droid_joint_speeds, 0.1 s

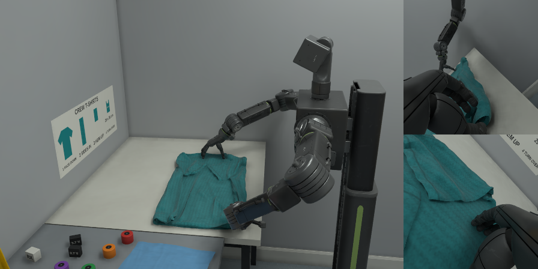R joints 58 69 -78 108 47 -44 43, 520 -297 12, 3 0 -100, 98 18 3, 81, tips 13 -11 103, 17 89 104, 3 90 105, -11 90 102, -23 88 86. L joints 24 95 -68 121 158 -41 -121, 285 255 22, 8 -40 -91, -7 91 -41, 23, tips 13 -22 104, 18 -58 105, 3 -58 105, -10 -57 102, -24 -58 92. Torso joints 653. Base. Camera 105 1427 775, 25 -91 -34, -97 -25 -3

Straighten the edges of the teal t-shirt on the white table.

[0.00, 0.00, 0.00, 0.00, 0.00, 0.00, 0.00, 0.00, 0.000, 0.000, 0.000, 0.000, 0.000, 0.000, 0.000, 0.000, 0.000, 0.000, 0.000, 0.000, 0.000, 0.000, 0.000, 0.00, 0.01, -0.01, -0.02, 0.02, -0.02, -0.03, 0.79, 0.000, -0.012, 0.000, 0.000, 0.021, 0.000, 0.000, 0.012, 0.000, 0.000, 0.014, 0.000, -0.001, 0.025, 0.000, 0.000, 0.000, 0.000, 0.00]
